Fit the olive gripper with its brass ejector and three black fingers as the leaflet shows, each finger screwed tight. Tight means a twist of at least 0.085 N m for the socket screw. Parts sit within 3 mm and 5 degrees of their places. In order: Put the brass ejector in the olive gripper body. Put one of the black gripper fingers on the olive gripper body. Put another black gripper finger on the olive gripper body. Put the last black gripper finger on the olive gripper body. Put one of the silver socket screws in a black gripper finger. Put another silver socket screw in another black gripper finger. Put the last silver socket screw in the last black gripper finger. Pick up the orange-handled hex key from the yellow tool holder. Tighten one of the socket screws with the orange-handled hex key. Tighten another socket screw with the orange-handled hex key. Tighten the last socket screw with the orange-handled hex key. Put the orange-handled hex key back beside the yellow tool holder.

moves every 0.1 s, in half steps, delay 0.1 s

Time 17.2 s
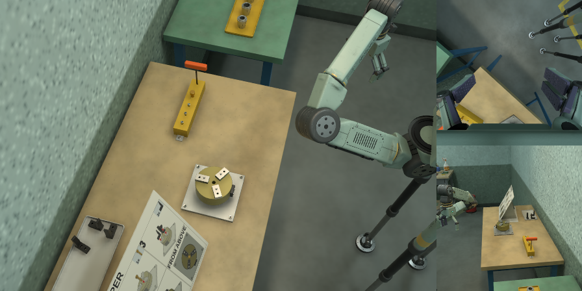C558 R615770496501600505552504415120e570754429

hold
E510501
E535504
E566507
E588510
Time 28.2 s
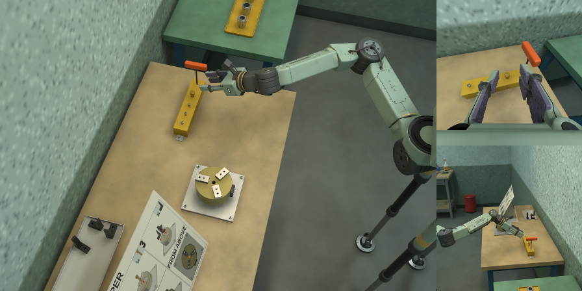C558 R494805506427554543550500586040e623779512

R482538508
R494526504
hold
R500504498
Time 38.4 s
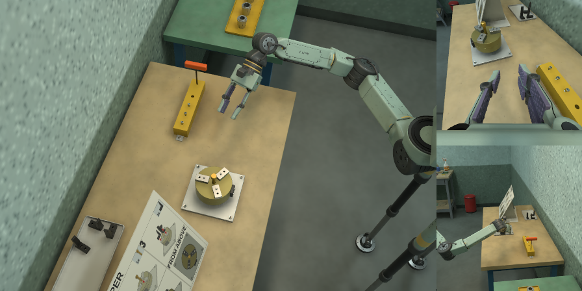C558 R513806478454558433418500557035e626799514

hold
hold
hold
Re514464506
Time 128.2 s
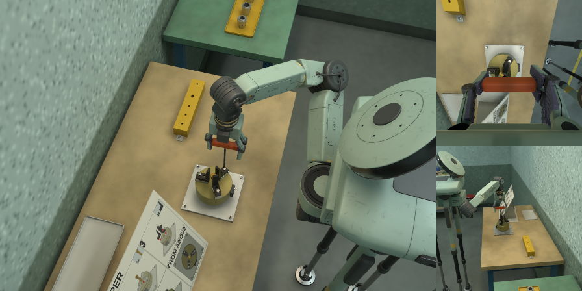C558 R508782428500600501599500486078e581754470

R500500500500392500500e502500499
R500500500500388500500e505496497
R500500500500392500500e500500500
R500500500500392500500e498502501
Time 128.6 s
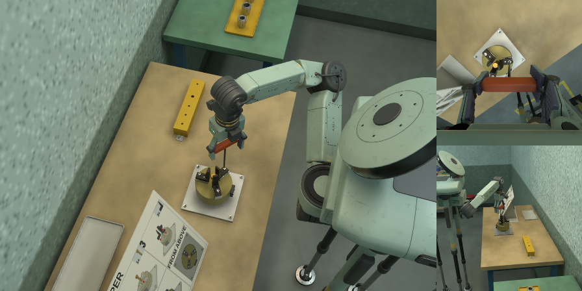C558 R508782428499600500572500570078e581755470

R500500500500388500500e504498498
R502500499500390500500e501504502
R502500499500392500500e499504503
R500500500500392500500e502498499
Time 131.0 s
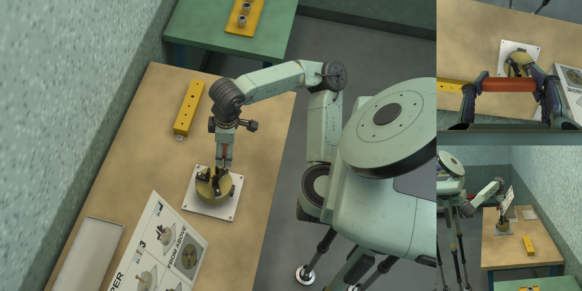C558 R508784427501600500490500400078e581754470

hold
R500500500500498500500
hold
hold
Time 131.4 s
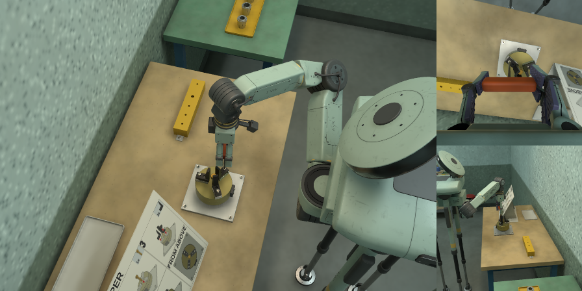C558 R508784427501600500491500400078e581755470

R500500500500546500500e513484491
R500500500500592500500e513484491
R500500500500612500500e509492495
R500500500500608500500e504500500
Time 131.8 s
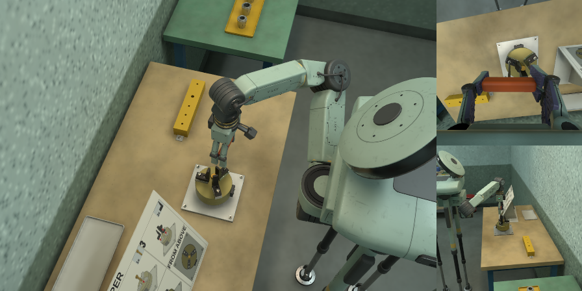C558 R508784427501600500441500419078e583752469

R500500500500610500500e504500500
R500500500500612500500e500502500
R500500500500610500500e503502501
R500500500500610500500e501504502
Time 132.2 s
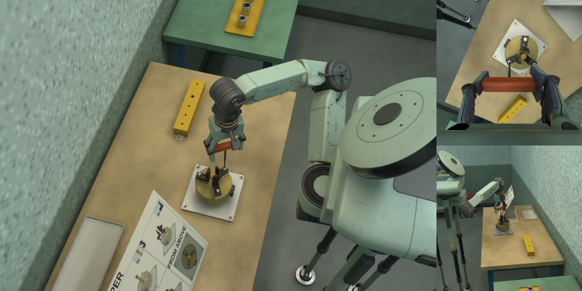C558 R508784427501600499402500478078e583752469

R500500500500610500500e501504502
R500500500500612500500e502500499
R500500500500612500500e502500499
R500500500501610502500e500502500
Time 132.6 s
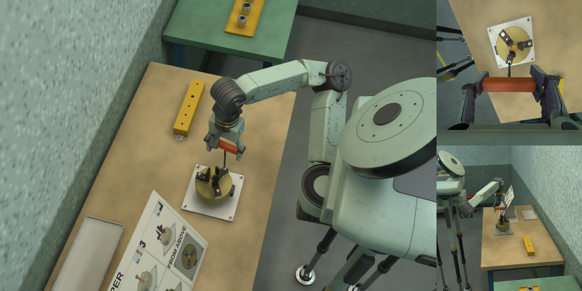C558 R508784428500600499417501556078e584753469

R498500501500612500500e498502501
R498500501500610500500e498500501
R498500501500610500500e502498499
R500500500503612501500e500500500
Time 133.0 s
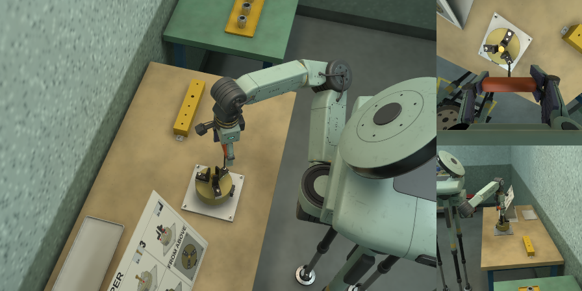C558 R508784428499600499485501599078e583753469

R500500500503612501500e499498498
R500500500501610502500e499498498
R498500501500610500500e498500501
R498500501500608500500e497498499
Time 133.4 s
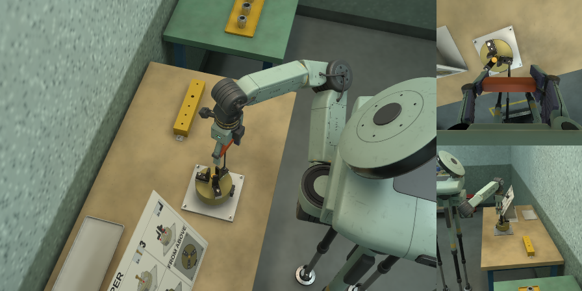C558 R508784427499600500563501578078e584753469

R500500500500610500500e497498499
R500500500501610502500e496504502
R500500500501610502500e496502500
R498500501500610500500e496502500
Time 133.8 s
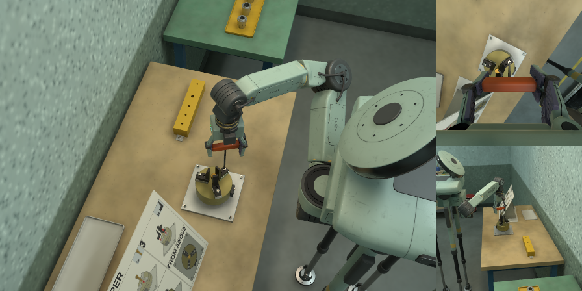C558 R508784427500600501600500497078e583753469

R498500501500612500500e494502501
R500500500500604500500e496502502
R500500500501562502500e498502501
R500500500501522502500
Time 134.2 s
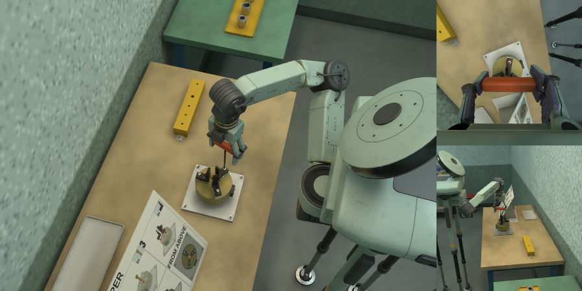C558 R508784427501600501575500434078e582753469

hold
hold
R500494500500490500500e504490495
R500488500500480500500
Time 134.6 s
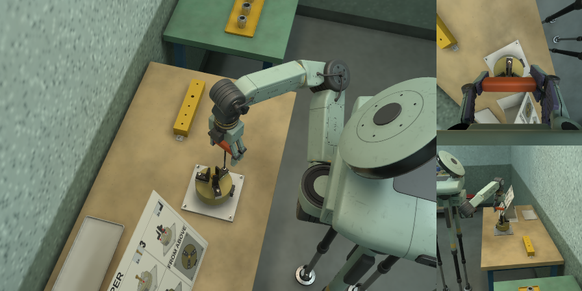C558 R508784427501600501575500434078e582753469

R500488500501472502500
R500494500500462500500e497500499
R500498500500434500500e499498498
R500500500500406500500e489516508
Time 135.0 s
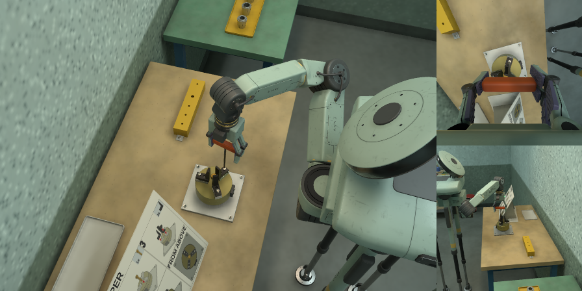C558 R508783428501600501589500455078e582753469

R500500500500394500500e489518508
R498502501500392500500e496510505
R500500500500390500500e499504503
R500500500500390500500e503500501
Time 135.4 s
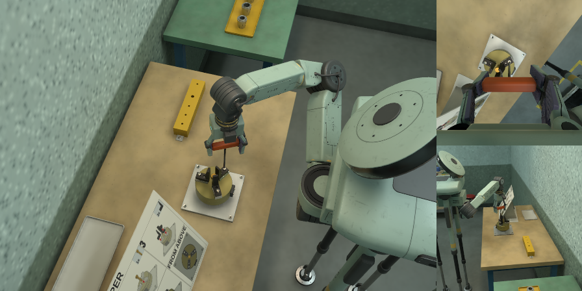C558 R508783428499600501595500532078e580755470

R500500500501390502500e505498497
R500500500501390502500e503504501
R500498500500390500500e500502500
R500500500500390500500e504496498
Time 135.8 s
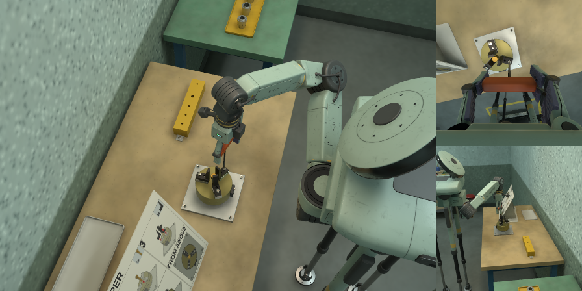C558 R508783428498600500542500591078e581756470

R500500500500390500500e498502501
R502500499500390500500e496504502
R500500500500390500500e499498498
R500500500500390500500e500500500
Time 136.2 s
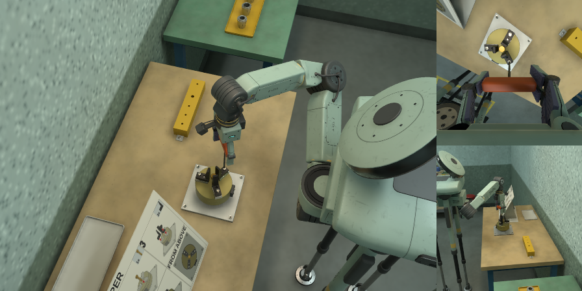C558 R508783428499600499453500588078e581756471

R500500500500388500500e496502502
R500500500500390500500e499498498
R500500500500390500500e503494496
R500500500500390500500e497498499
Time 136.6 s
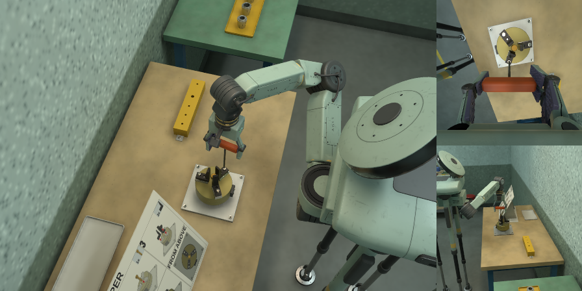C558 R508783428500600499406500535078e580756471

R500500500500390500500e496498500
R500500500500388500500e501494497
R502500499500388500500e497500499
R500500500500388500500e496502502
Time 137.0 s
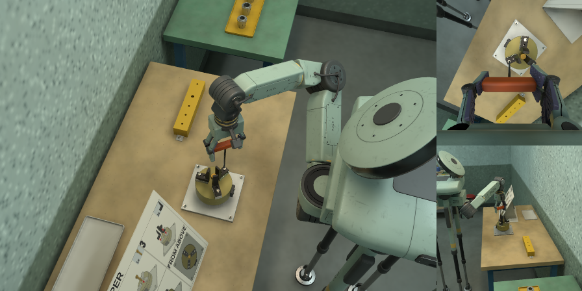C558 R508783428501600499410500455078e580756470

R500500500500388500500e499496498
R500500500500396500500e500496500
R500500500500418500500e498500501
R500500500500446500500e505492497
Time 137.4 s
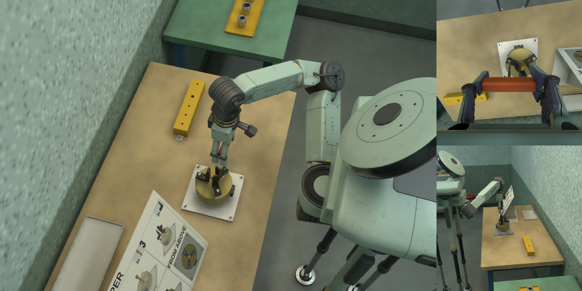C558 R508783427501600500468500405078e579756471

R500502500500472500500
R500502500501490502500e505496497
R500506500
R500508500500500500500
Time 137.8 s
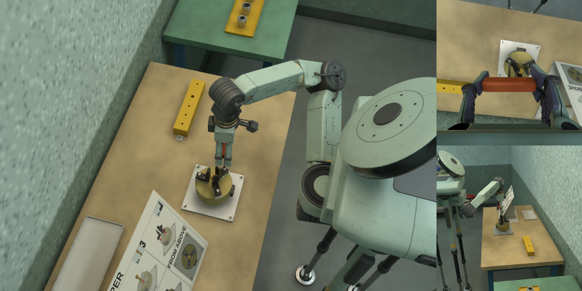C558 R508783427501600500487500401078e580755470

R500506500
hold
hold
R500500500500546500500e513484491
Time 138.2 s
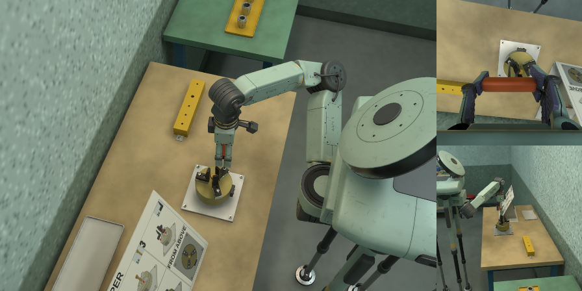C558 R508784427501600500487500401078e580755470

R500500500500590500500e519480489
R500500500501608502500e511490494
R500500500500608500500e504498500
R498500501500610500500e501504502
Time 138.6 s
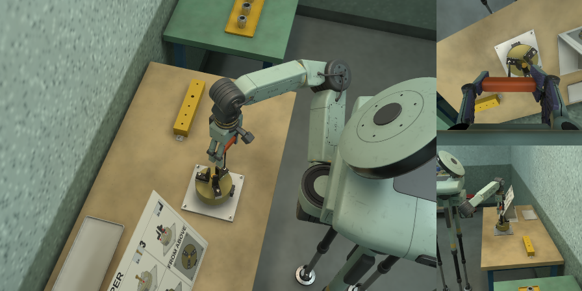C558 R508784427501600499431500428078e583752469

R500500500500608500500e503502501
R500500500501610502500e504502500
R500500500501608502500e506500499
R500500500501610502500e504502500
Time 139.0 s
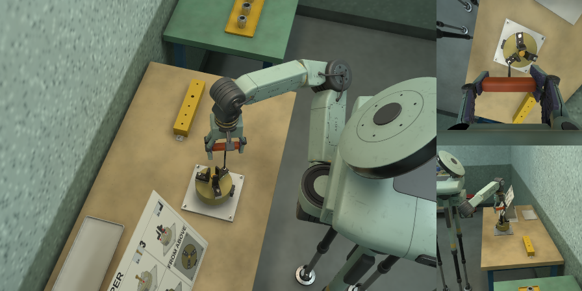C558 R508785427500600499400500501078e583753469

R498500501500610500500e503502501
R498500501500612500500e501502502
R498500501501608502500e499504503
R500500500501608502500e502500499
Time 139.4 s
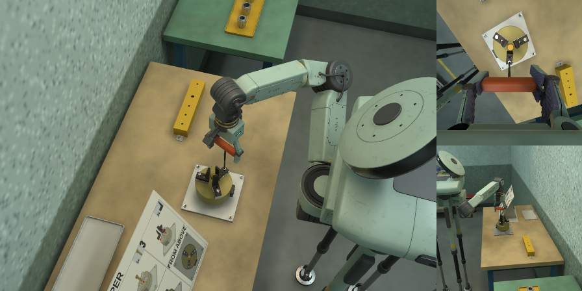C558 R508785427499600499440501580078e584753469

R498500501501610502500e503496496
R498500501501608502500e502498499
R498500501501608502500e498502501
R500500500501610502500e496504502
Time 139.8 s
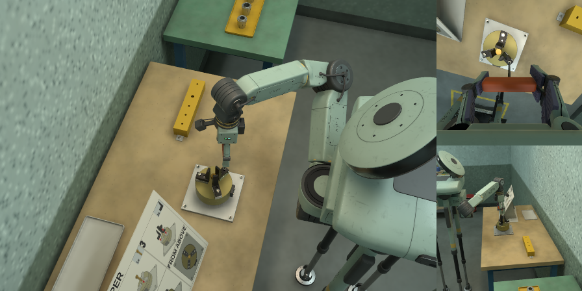C558 R508785427499600499506501600078e584753469

R500500500500612500500e497500499
R500500500500610500500e496500500
R500500500500608500500e497498499
R500500500500608500500e496500500
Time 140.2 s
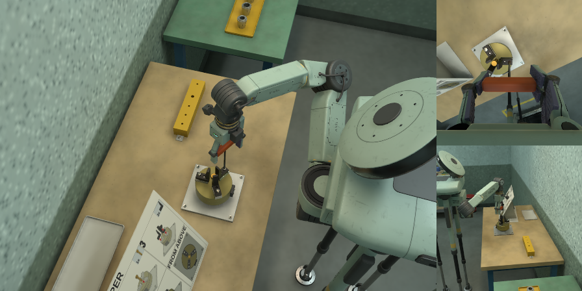C558 R508785428499600501578500563078e583753469

R500500500500608500500e494502501
R500500500500608500500e497498499
R500500500500608500500e498500501
R500500500498610501500e497500499
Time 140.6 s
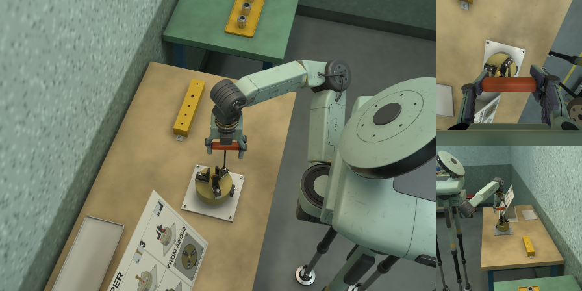C558 R508785428500600502597500477078e583752469

R500500500498602501500e499498498
R500500500501564502500e500500500
R500500500501522502500
R498500501
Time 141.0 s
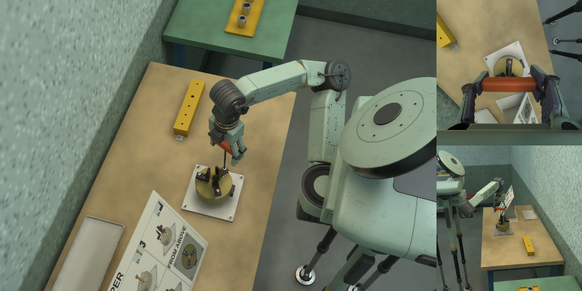C558 R508785427501600501575500433078e582752469

hold
R498500501501498502500
R500494500501490502500
R500488500501480502500
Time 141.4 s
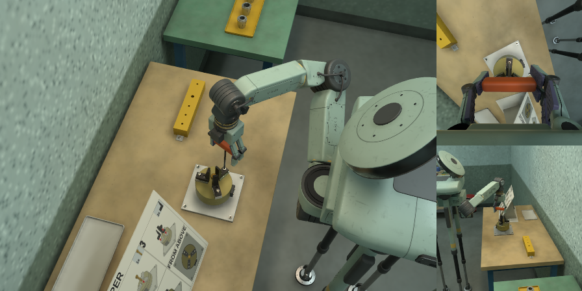C558 R508784428501600501577500436078e582753469

R498488501500472500500e495498498
R500496500502462499500e497498499
R500498500502434499500e498500501
R500500500500406500500e489516508
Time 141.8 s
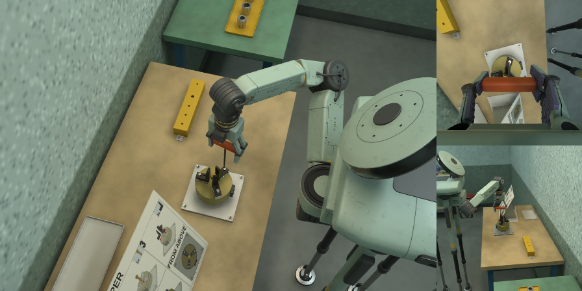C558 R508783428500600502593500464078e581753469

R500500500500394500500e491518509
R500500500500392500500e499506503
R500500500500392500500e505496497
R499500498500388500500e503502501
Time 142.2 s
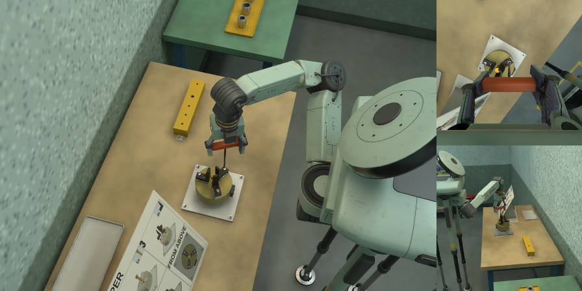C558 R508783428499600502595500533078e580755470

R499500498500390500500e503502501
R500500500500390500500e506498499
R500500500500392500500e501506502
R500500500500390500500e499506503
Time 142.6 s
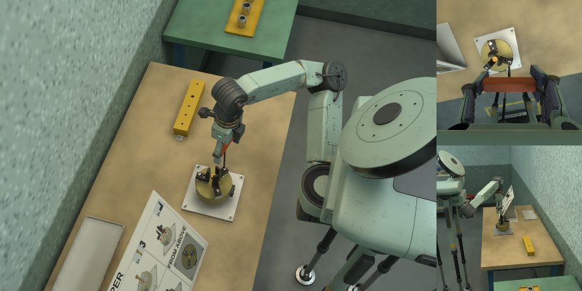C558 R508783427498600501541500591078e581755470

R500500500500390500500e504500500
R500500500500390500500e500500500
R500500500500390500500e496504502
R500500500500388500500e500500500
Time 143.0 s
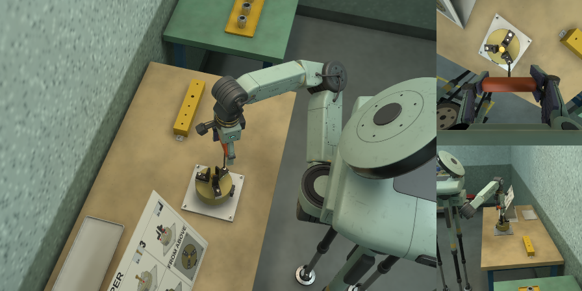C558 R508783427498600499452500587078e581756471

R500500500500390500500e504496498
R502500499500392500500e498500501
R500500500500390500500e497498499
R500500500500390500500e501494497
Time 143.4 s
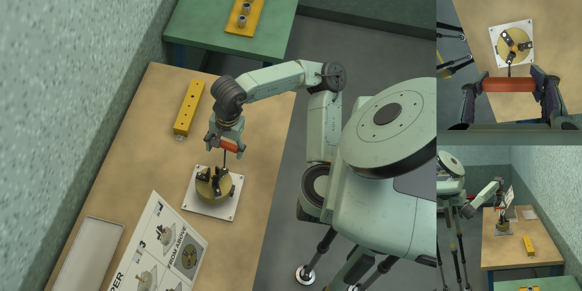C558 R508783427500600498406500534078e581756471

R500498500500388500500e496500500
R500498500500388500500e494500501
R500500500500392500500e499496498
R500500500500390500500e497498499
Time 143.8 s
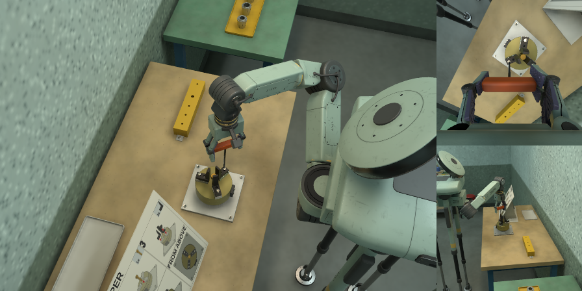C558 R508783427501600498416500446078e580756471

R500500500500388500500e498500501
R500500500500396500500e502494499
R501500502500416500500e498500501
R500500500500444500500
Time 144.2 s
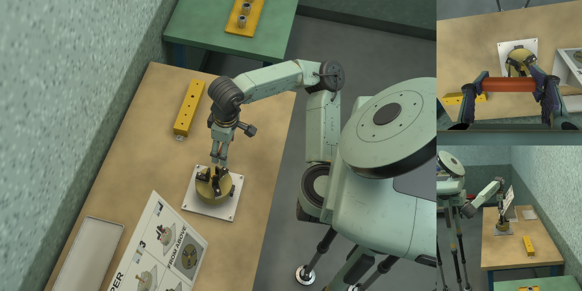C558 R508783427502600499469500405078e579755470

R500502500500472500500e495508503
R500504500e509490495
R502506499e514484492
R500508500501500502500e517486493
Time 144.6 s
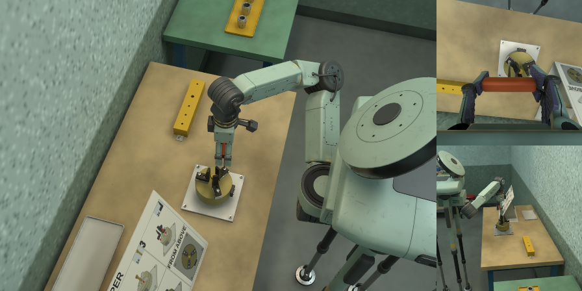C558 R508784427502600500487500401078e579756471

R500508500e511494496
R500502500500500500500e504496498
Re502498499
hold
